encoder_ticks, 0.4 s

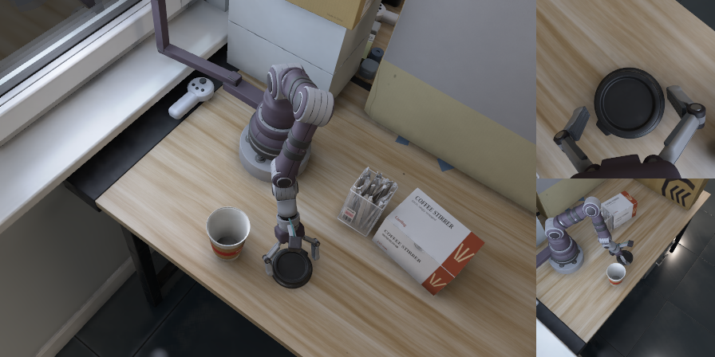R joints -48 50 -19 123 -25 -20 159, 221 202 18, 28 43 -86, 84 -54 0, 92. Camera 621 313 965, -48 -25 -84, -58 81 9
1500,2613,1827,3449,1759,1816,3859,92

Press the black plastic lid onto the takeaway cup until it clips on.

1505,2614,1827,3443,1754,1828,3859,60
